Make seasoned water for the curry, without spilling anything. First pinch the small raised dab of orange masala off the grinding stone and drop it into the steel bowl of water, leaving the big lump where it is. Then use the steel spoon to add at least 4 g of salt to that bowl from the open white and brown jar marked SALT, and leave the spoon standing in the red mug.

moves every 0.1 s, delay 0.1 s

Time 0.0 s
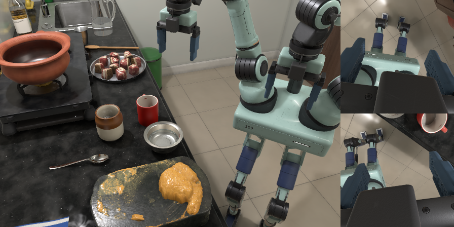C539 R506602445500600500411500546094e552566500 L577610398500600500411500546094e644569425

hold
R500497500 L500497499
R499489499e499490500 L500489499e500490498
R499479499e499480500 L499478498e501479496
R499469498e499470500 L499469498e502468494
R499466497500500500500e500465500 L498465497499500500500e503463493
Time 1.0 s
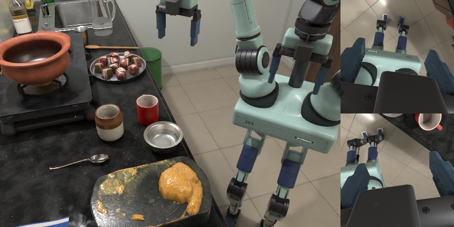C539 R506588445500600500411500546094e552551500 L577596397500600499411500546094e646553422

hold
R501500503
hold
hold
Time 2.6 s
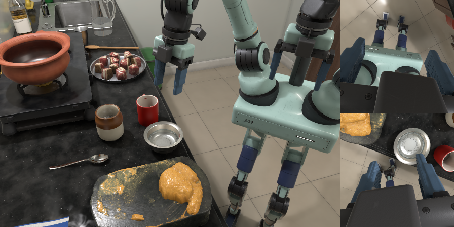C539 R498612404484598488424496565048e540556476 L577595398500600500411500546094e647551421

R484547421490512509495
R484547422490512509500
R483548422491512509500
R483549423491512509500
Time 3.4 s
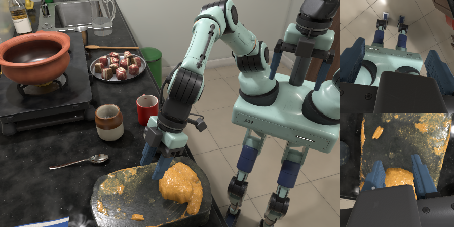C539 R488641357464590477443498582043e535580438 L577595398500600500411500546094e647551421

R488528464495506505500
R493516479
R496508490498502502500
hold
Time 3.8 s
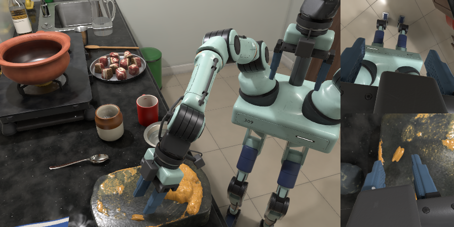C539 R485650347458588476449499586043e536589430 L577595398500600500411500546094e647551421

hold
hold
hold
R494510498
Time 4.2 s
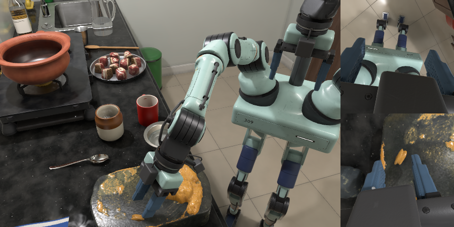C539 R484651346457587475449500586043e537590430 L577595398500600500411500546094e647551421

R488520497
R486527496
R487525495
R491518496
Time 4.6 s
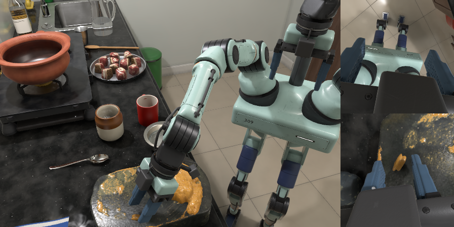C539 R481657345457587475449500586043e535596428 L577595398500600500411500546094e647551421

R495512497
hold
R499503499
hold
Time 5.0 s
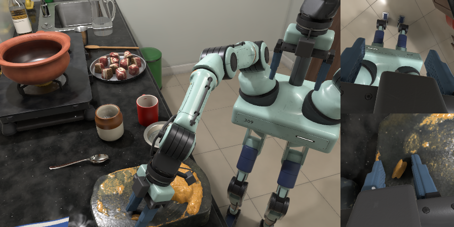C539 R480660344457587475449500586043e535599427 L577595398500600500411500546094e647551421

R499500500500500500465
hold
hold
R500500500500500500497
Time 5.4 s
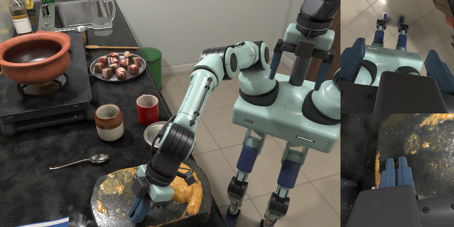C539 R480660344457587475449500586006e535599427 L577595398500600500411500546094e647551421

hold
R500500500500500500507
hold
hold
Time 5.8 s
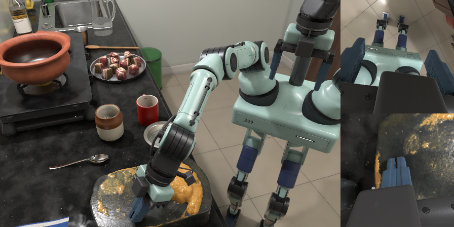C539 R480660344457587475449500586005e535599427 L577595398500600500411500546094e647551421

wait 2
R502492506
R504484514499501501500
R508475531499503501500
R512471548499504501500
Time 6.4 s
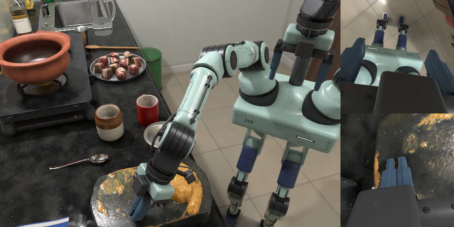C539 R480657346457587475450500586005e535592430 L577595397500600500411500546094e647551421

R514474563500504501500
R515479572500504501500
R516485577500504500500
R516490579500505500500
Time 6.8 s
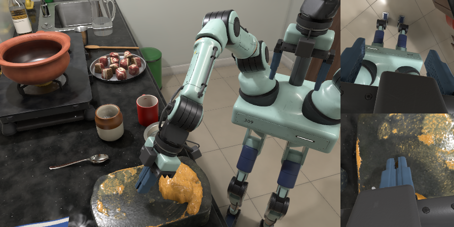C539 R484649364454585476453500588005e537571446 L577595398500600500411500546094e647551421

R516494579500505500500
R516498579500505500500
R516502579500505501500
R516506579500505501500
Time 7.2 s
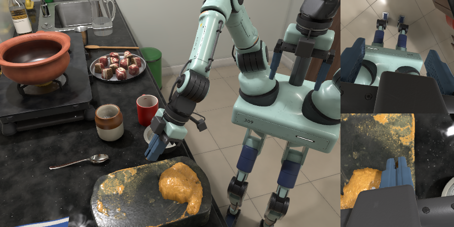C539 R488647388452585477458500591005e541559464 L577595398500600500411500546094e647551421

R516512577501504501500
R515518575501504500500
R513527567500504500500
R511534557500504500500
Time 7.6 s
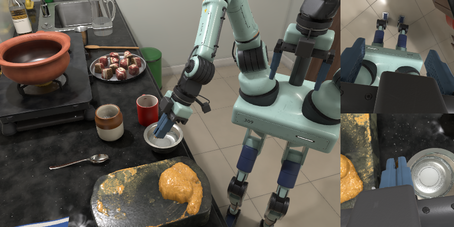C539 R493650411450584480462500592005e543554479 L577595398500600500411500546094e647551421

R508534540500504500500
R506529524
R503519512
hold
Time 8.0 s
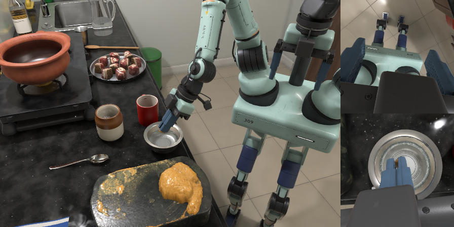C539 R495660424449584481465500594005e542554480 L577595398500600500411500546094e647551421

hold
hold
hold
hold
R500500500500500500537
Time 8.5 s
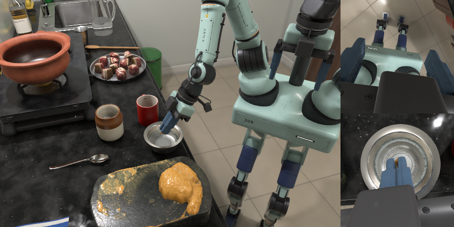C539 R495662425450584482466500594005e542554480 L577595398500600500411500546094e647551421

hold
hold
hold
hold
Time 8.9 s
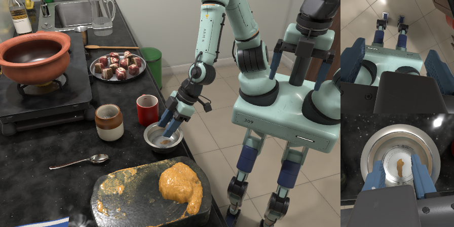C539 R495662425450584482466500594042e542554480 L577595398500600500411500546094e647551421

hold
R490495496500501501500
R477492492500502501500
R454491484500503501503
R435495478500504501500
R421499474499505501500e476522464
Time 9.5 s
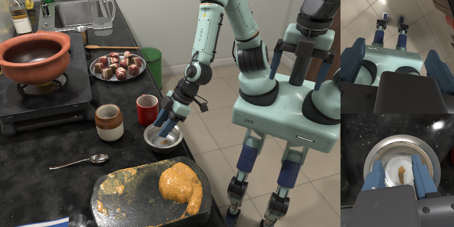C539 R488660422448584483468499595045e540556476 L577595398500600500411500546094e647551421

R415503471499506502500e469530461
R412506471499506502500
R412509471499506502500
R415512473499505502500
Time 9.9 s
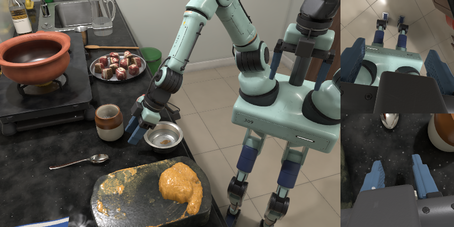C539 R462661413446583486474499596045e530566464 L577595398500600500411500546094e647551421

R422515475499505502500
R439515481499504502500
R457514487
R475510493499502501500
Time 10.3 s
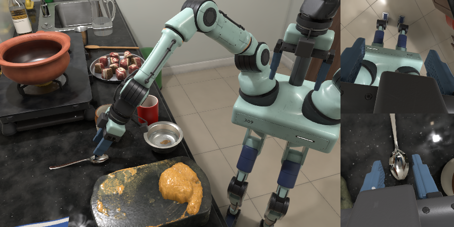C539 R441664406445582488478499598045e521578457 L577595398500600500411500546094e647551421

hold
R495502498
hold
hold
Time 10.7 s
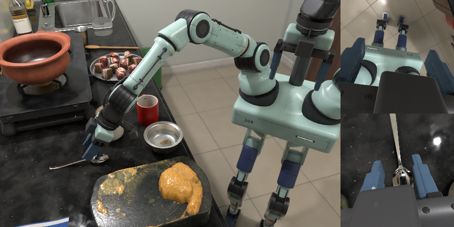C539 R435667404444582489480500598045e518584455 L577595398500600500411500546094e647551421

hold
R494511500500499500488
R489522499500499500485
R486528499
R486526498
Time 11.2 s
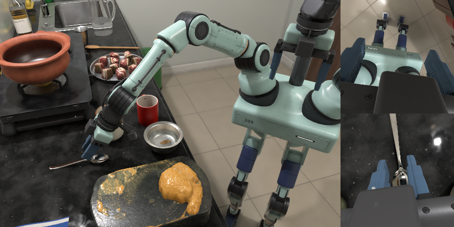C539 R433670404444582488479500598030e516588454 L577595398500600500411500546094e647551421

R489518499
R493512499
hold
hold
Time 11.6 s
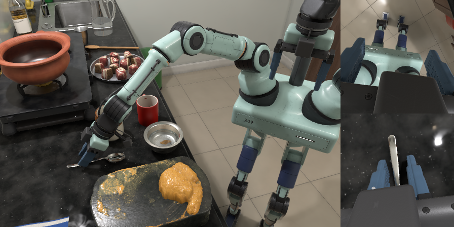C539 R430676404444582488479500598030e514592453 L577595398500600500411500546094e647551421

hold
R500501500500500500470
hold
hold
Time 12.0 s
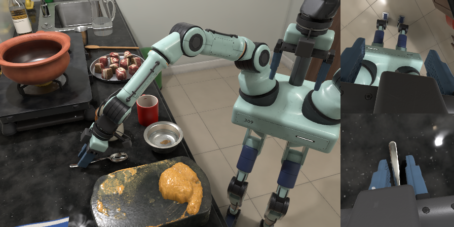C539 R430676404444582488479500598010e513593453 L577595398500600500411500546094e647551421

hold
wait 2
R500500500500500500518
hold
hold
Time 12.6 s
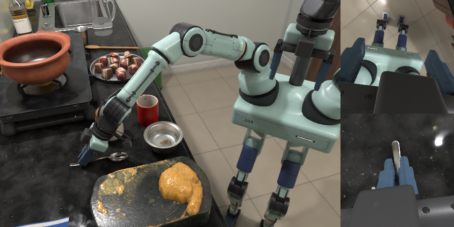C539 R430677404444582488479500598028e513593453 L577595398500600500411500546094e647551421

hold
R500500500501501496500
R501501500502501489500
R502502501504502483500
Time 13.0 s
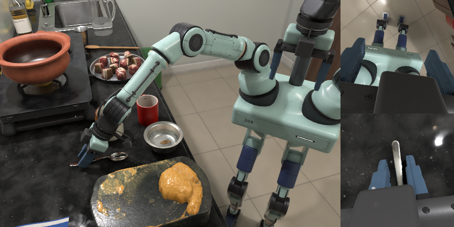C539 R430676404445583489479500598028e512594453 L577595398500600500411500546094e647551421

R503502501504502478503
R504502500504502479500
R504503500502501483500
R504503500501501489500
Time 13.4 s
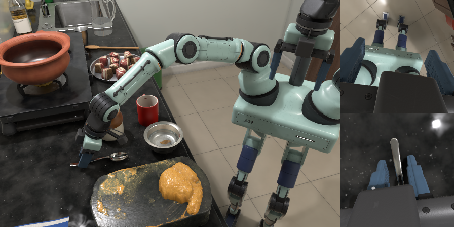C539 R430677404463593494482499598031e508605453 L577595398500600500411500546094e647551421

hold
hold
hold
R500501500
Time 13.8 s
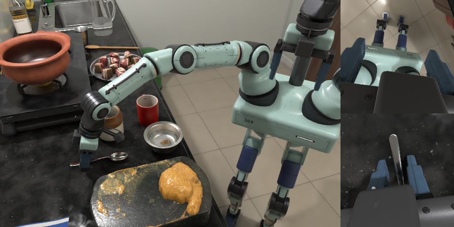C539 R431678404469595494482500598031e508609452 L577595398500600500411500546094e647551421

hold
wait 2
R500500500500500500469
hold
hold
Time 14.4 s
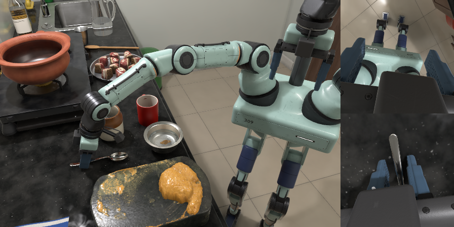C539 R431678404469595495482500598013e508609452 L577595398500600500411500546094e647551421

hold
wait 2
R505494499498495502500
R510487497495491504500
R519477497490484507500
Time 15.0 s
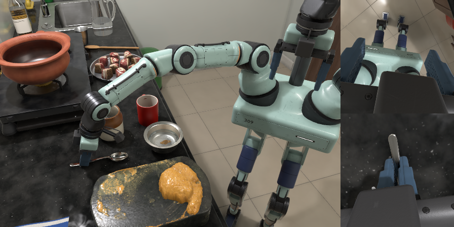C539 R431677404469595493480501598010e508605454 L577595398500600500411500546094e647551421

R526469497487479508500
R532461499484475510500
R535454501482472511500
R536449504481469512500
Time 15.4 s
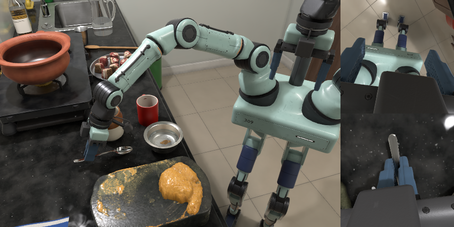C539 R438668403464589473460511591010e511585468 L577595398500600500411500546094e647551421

R535444507480468512500
R531443510481468513500
R526443513481469513500e509486573
R522444516481469513500e507497570
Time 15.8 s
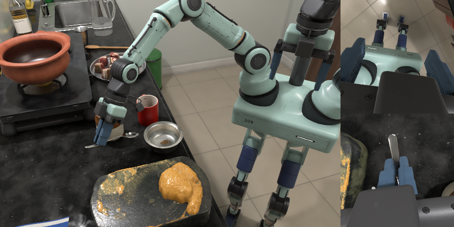C539 R449652405467576445431521569010e515575490 L577595398500600500411500546094e647551421

R519443518481469513500e504508570
R515442521479468514500e499522570
R510442523478467514500e493535566
R503444525478467514500
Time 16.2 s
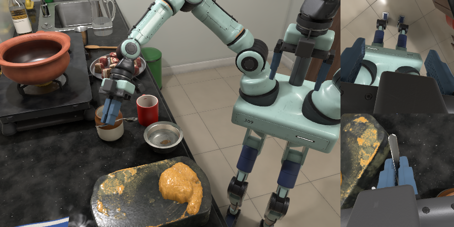C539 R455636410480560423410520539010e515578510 L577595398500600500411500546094e647551421

R497450524478467514500
R492460521478468514500
R489472516479470513500
R489483511482474511500
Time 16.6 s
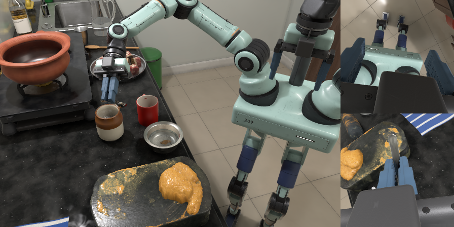C539 R455622416499542409401513507010e511589519 L577595398500600500411500546094e647551421

R491492506486480508500
R495497503491486505500
R497499501495492503500
R499500501
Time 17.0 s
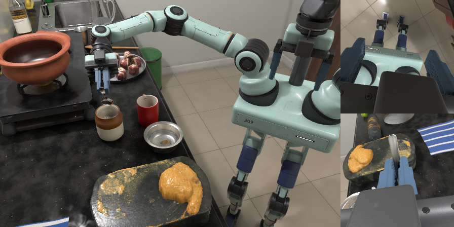C539 R452618419519527406402501480010e503605515 L577595398500600500411500546094e647551421

hold
hold
hold
R500506501498500500500
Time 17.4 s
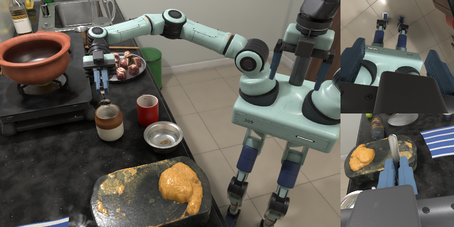C539 R452618419521526406402500478010e503606514 L577595398500600500411500546094e647551421

R500514503496500499500
R499524505494500499500
R499531506493500498500
R499535504494500499500
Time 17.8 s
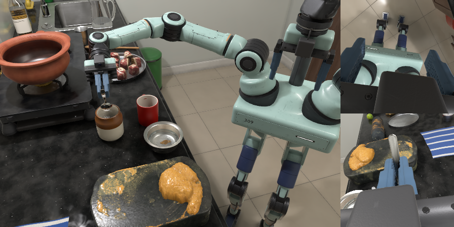C539 R452624420521521405402500478010e502611517 L577595398500600500411500546094e647551421

R500536502495500499500
R500534501498500499500
R500532503500500500500
R499529505502500500500
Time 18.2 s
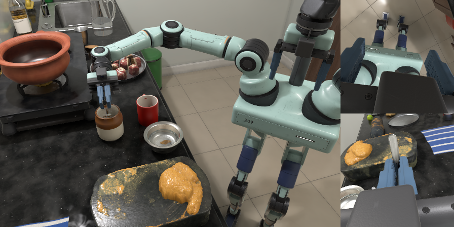C539 R452634421522517404402500478010e502619518 L577595398500600500411500546094e647551421

R499527507503500501500
R498525509504500501500
R498521510505500501500
R497518511507500501500
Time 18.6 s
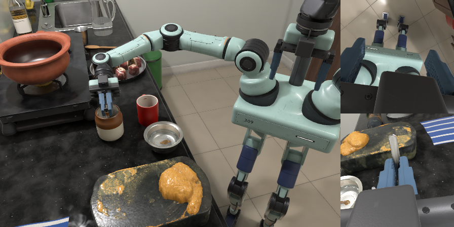C539 R451642423521521405402500478010e502621519 L577595398500600500411500546094e647551421

R498514509509500502500
R499508502513500503500
R501502494516500503500
R503499487519500504500
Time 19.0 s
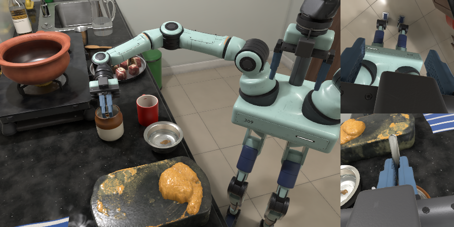C539 R451645424521532408402500478010e502617518 L577595398500600500411500546094e647551421

R504498483521500504500
R504499482523500505500
R504499482523500505500
R504502482523501505500
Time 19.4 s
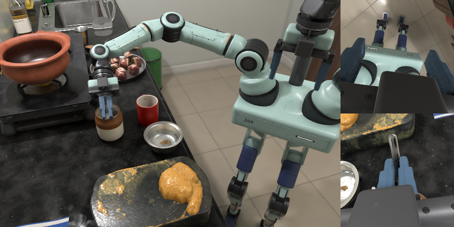C539 R452645419519553418402501478010e502605511 L577595398500600500411500546094e647551421

R503504483523501506500
R503507483524500506500
R503508484524500506500
R503509486524500505500
